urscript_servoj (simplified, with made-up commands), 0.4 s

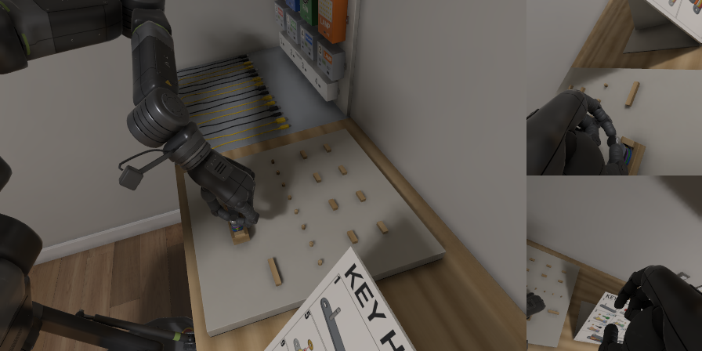R joints 134 7 -67 91 -82 113 -93, 298 46 563, 0 0 -100, 100 0 0, 11, tips 18 29 106, 17 65 108, 6 44 74, -10 40 66, -21 39 60. L joints 75 55 -103 130 33 -58 66, 371 143 78, -1 0 -100, -90 43 1, 4, tips 18 -33 106, 18 -59 108, 7 -45 63, -10 -42 56, -22 -41 51. Torso joints 377. Base. Camera 472 -204 533, -8 71 -70, 99 -1 -12
right: servoj([2.3430, 0.1274, -1.1754, 1.5952, -1.4243, 1.9776, -1.6193])
right: rq_move(226)
right: set_thumb([0.018, 0.029, 0.106])
right: set_index([0.017, 0.065, 0.108])
right: set_middle([0.006, 0.044, 0.074])
right: set_ring([-0.010, 0.040, 0.066])
right: set_little([-0.021, 0.039, 0.060])
left: servoj([1.3166, 0.9634, -1.7973, 2.2630, 0.5717, -1.0055, 1.1602])
left: rq_move(246)
left: set_thumb([0.018, -0.033, 0.106])
left: set_index([0.018, -0.059, 0.108])
left: set_middle([0.007, -0.045, 0.063])
left: set_ring([-0.010, -0.042, 0.056])
left: set_little([-0.022, -0.041, 0.051])
set_torso([0.377])
set_base([0.000, 0.000, 0.0000])

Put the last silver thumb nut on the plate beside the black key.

right: servoj([2.3417, 0.1254, -1.1769, 1.5974, -1.4250, 1.9762, -1.6163])
right: rq_move(225)
right: set_thumb([0.018, 0.028, 0.106])
right: set_middle([0.006, 0.044, 0.075])
right: set_ring([-0.010, 0.041, 0.066])
right: set_little([-0.020, 0.039, 0.060])
left: servoj([1.2168, 0.8471, -1.7217, 2.3100, 0.4601, -1.4773, 1.6716])
left: rq_move(255)
left: set_thumb([0.018, -0.039, 0.104])
left: set_index([0.019, -0.054, 0.105])
left: set_little([-0.021, -0.041, 0.051])
set_torso([0.378])
